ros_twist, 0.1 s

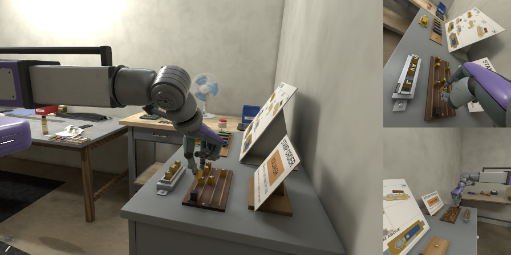R 723 174 1021, 0 0 -100, 40 91 0, 0, tips 15 38 121, 16 64 122, 7 32 72, -8 28 65, -17 31 57. Base. Camera 870 -349 1260, -30 92 -24, 95 32 4

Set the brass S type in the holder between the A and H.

twist: {linear: {x: -0.139, y: 0.113, z: -0.002}, angular: {x: -0.01, y: -0.01, z: -1.69}}
gripper: {position: 0.000}
thumb: {thumb_x: 0.000, thumb_y: 0.000, thumb_z: 0.000}
index: {index_x: 0.000, index_y: 0.000, index_z: 0.000}
middle: {middle_x: 0.000, middle_y: 0.000, middle_z: 0.000}
ring: {ring_x: 0.001, ring_y: 0.011, ring_z: -0.012}
little: {little_x: 0.000, little_y: 0.000, little_z: 0.000}
cmd_vel: {linear: {x: 0.000, y: 0.000}, angular: {z: 0.00}}
